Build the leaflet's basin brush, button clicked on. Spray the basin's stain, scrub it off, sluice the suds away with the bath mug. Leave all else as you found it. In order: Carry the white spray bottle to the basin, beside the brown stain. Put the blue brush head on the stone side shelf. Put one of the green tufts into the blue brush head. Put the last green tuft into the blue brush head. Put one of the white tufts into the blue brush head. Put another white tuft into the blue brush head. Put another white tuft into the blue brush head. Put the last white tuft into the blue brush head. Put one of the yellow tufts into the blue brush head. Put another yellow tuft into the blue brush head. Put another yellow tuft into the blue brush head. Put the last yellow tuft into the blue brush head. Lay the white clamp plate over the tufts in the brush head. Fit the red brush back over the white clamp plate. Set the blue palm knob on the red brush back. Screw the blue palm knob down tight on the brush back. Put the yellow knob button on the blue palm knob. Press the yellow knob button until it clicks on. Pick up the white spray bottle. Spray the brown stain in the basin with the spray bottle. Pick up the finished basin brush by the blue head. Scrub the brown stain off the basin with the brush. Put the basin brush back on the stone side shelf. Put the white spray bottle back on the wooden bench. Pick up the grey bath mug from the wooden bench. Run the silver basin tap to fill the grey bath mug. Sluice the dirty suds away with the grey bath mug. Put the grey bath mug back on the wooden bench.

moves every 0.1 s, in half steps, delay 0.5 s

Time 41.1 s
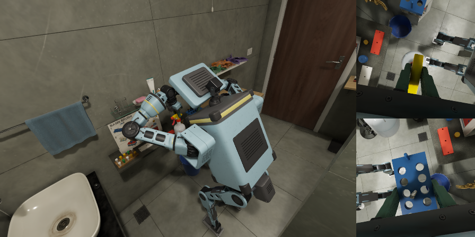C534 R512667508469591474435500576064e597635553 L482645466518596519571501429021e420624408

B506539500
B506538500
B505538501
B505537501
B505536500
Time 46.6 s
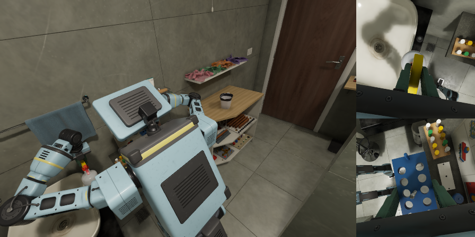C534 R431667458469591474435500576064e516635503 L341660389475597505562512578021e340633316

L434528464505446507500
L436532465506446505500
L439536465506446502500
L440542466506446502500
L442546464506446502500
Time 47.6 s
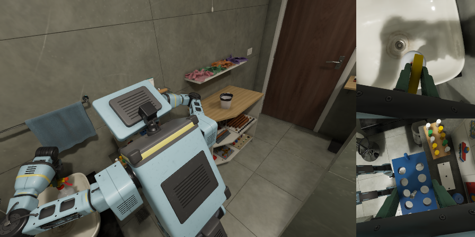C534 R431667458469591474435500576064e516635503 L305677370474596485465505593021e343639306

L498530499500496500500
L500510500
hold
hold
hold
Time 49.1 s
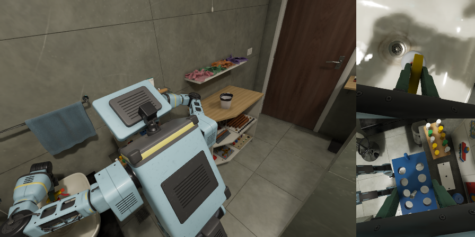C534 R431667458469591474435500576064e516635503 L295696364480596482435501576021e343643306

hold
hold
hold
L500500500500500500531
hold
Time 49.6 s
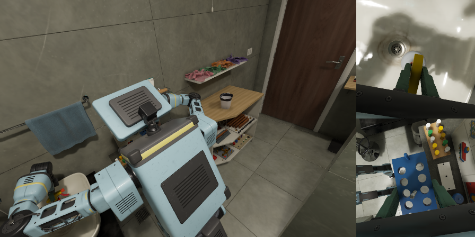C534 R431667458469591474435500576064e516635503 L295696364480596482435501576021e343643306

hold
hold
hold
hold
L503486502
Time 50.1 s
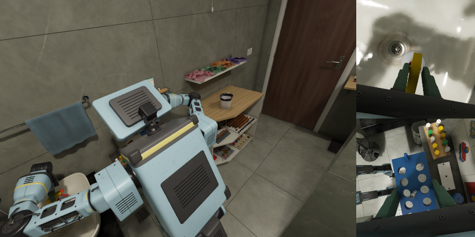C534 R431667458469591474435500576064e516635503 L295696364480596482435501576041e343643306

L509454507
L521436522501508498533
L536444538500522497500
L549466551498536499500
L556492559498548499500
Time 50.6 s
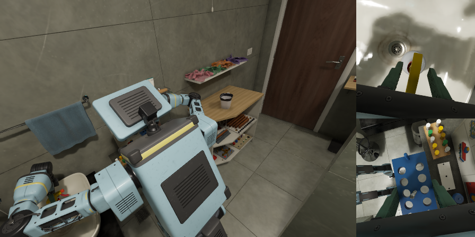C534 R431667458469591474435500576064e516635503 L295695364480596482435501576052e343642306

L556510562497552498500
L556514562498554496500
L557514563500554497500e492496527
L559516564500554497500
L557514563500554497500
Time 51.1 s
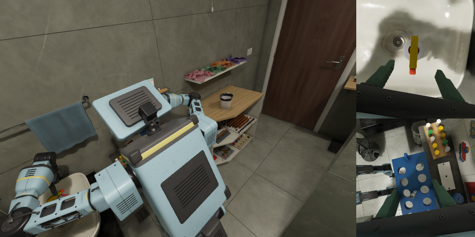C534 R431667458469591474435500576064e516635503 L306684375477596487455502590085e342641309

L557516563500554497500
L557514563498554499500
L559514561497554498500
L560514562498554496500e491500547
L560514562500554497500e493498548
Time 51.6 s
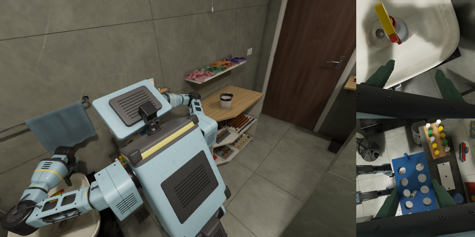C534 R431667458469591474435500576064e516635503 L321688392475597497505504600085e339641316

L560514562500554497500e495500549
L559514561500554497500
L559516561498554496500
L560514562497554498500
L562514561498552499500
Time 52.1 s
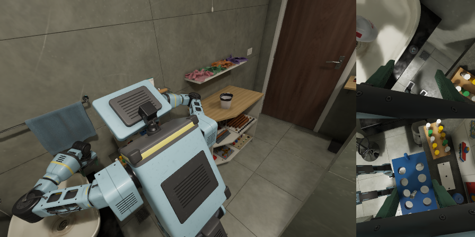C534 R431667458469591474435500576064e516635503 L337692409478597508553505584085e337642328

L563514562500554497500
L560514560500554497500e506504558
L562514561500554497500e509502563
L562514561500554497500e514506567
L560512560500554497500
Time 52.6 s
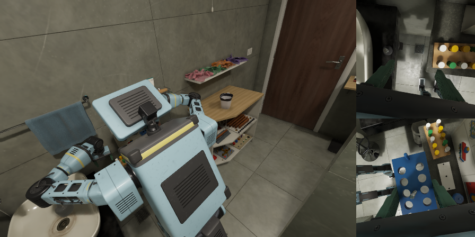C534 R431667458469591474435500576064e516635503 L354696426486598515588506548085e337644344

L561514558497554498500
L563514559498554499500
L562514561500554497500
L561514558500554497500
L561514558500554497500e537504570
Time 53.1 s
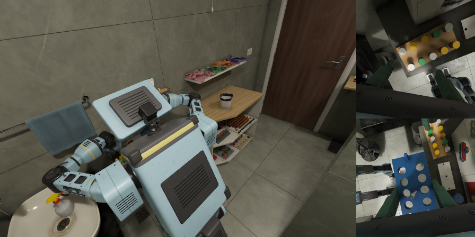C534 R431667458469591474435500576064e516635503 L370699442497598518600504499085e340646362

L561514558500554497500
L556512554498552499500
L550512547498544499500
L536508536500532500500
L518504516501516498500
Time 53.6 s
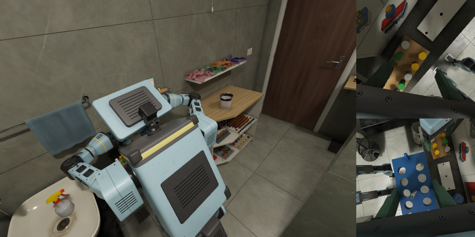C534 R431667458469591474435500576064e516635503 L387703458507599515587501450085e348649380

hold
hold
hold
L499522512500500500497
L497546523
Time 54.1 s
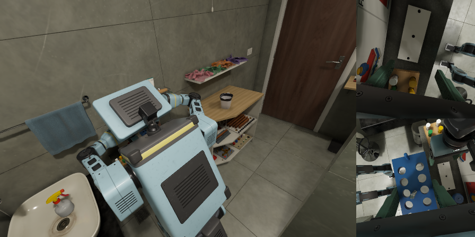C534 R431667458469591474435500576064e516635503 L398706469513599511565500424085e358651393

L497556523
L498552519502498501500e516520512
L498548509
L499540504
L500524500
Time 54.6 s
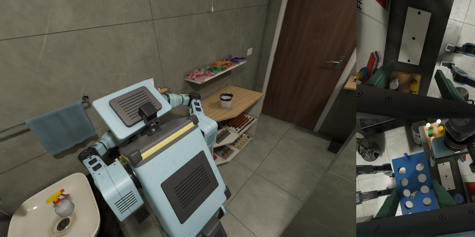C534 R431667458469591474435500576064e516635503 L398711471513599511564500424082e359654394

hold
hold
L500498500500500500460
L500498500500500500460
L500500500500500500460
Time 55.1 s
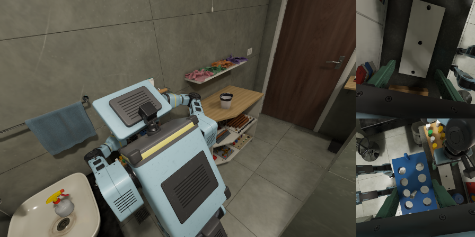C534 R431667458469591474435500576064e516635503 L397722474513598511565500424082e362659396

L500500500500500500460
L500500500500500500490
L500500500500500500490
L500500500500500500490
hold
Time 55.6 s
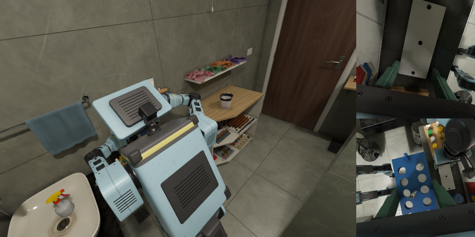C534 R431667458469591474435500576064e516635503 L397722474513598512565500424058e362659396

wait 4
L497470488500496500500
L494438472500492500500
L488424450500484500500
R497504500 L483428428498478499500e448456444
R484528510 L472432419498474499500e445458431
R470556522 L463436418498470499500
R460578532 L452442419500468500500
R454584535 L442448422499468502500
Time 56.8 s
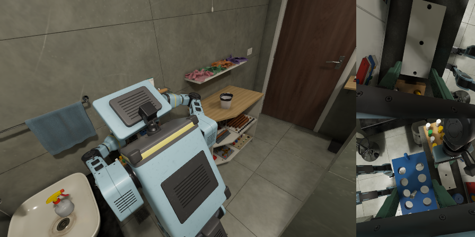C534 R431667458469591474435500576064e516635503 L397713469512598512568501427057e356654391

R452588536 L431454426497466500500
R452588536e471540495 L423462430498464499500e469478410
R453588534e471536495 L415468433498464499500e476480407
R454588535e468538493 L410474437500464500500e482484410
R456586534e467542490 L407478440500464500500e488490415
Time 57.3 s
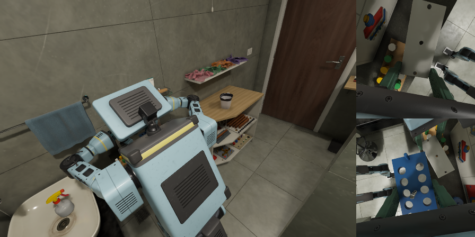C534 R424679463469591473435500576064e511643504 L387696448508598516585501447057e343645370

R459580529e469538488 L408480443500464500500e495492419
R474572520e477534490 L405480443500464500500e498492425
R490556510e491526493 L405480443500464500500e501494430
R498532503e498516496 L407476440499464502500e505494432
Re500504500 L414474438499466502500e510492439
